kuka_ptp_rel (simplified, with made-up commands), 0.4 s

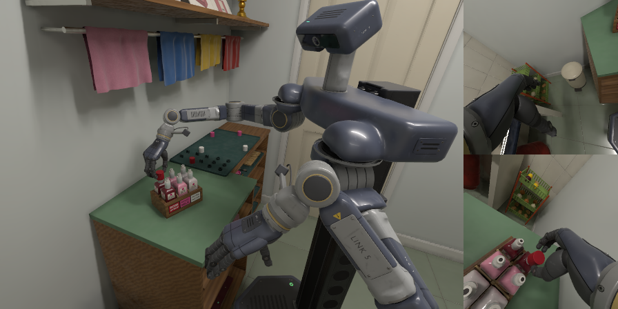R joints 49 80 -86 69 104 -61 -43, 585 -219 167, 0 0 -100, 54 84 0, 39, tips 15 20 124, 24 74 125, 6 74 125, -10 40 66, -21 40 59. L joints 101 62 -55 144 78 -101 27, 293 293 265, 0 0 -100, -100 0 0, 96, tips 15 12 123, 21 -106 124, 4 -106 125, -13 -107 122, -28 -104 102. Torso joints 583. Base. Camera 343 619 678, -6 -89 -45, -100 5 4

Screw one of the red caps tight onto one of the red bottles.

R: PTP_REL {A1 -18.63, A2 2.05, A3 4.84, A4 -32.56, A5 8.75, A6 -31.25, A7 -50.95}
R: GRIP(39.1)
L: PTP_REL {A1 0.06, A2 0.02, A3 0.16, A4 0.11, A5 0.16, A6 -0.06, A7 0.06}
